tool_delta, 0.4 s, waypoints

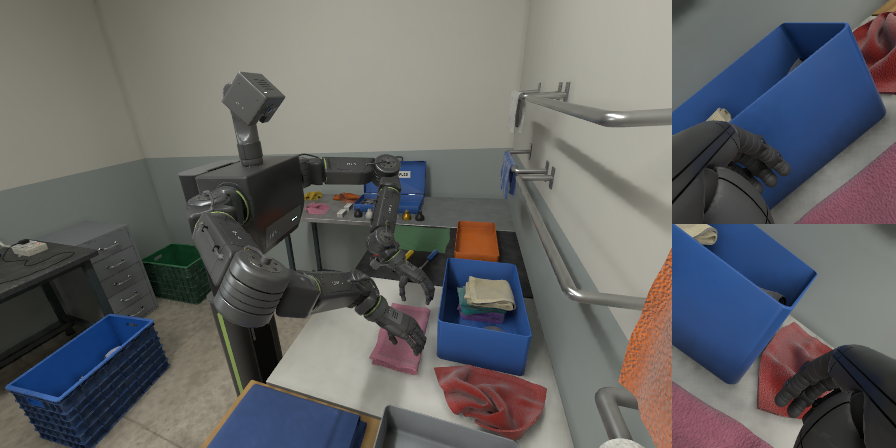R 120 572 597, 15 99 9, 92 -10 -38, 45, tips 12 11 105, 18 68 105, 3 68 106, -10 68 102, -23 70 91. L 183 571 765, 4 99 -16, -89 11 44, 58, tips 12 -5 105, 18 -75 106, 3 -75 105, -11 -75 102, -24 -77 91. Base. Camera 1447, -4 38 93, 100 9 0

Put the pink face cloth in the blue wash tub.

R472518482500497500501t500500500i500500500m500500500r500499500l500499500 L520511489494493555502t500501500i500499500m500499500r500499500l500500500 B500500500
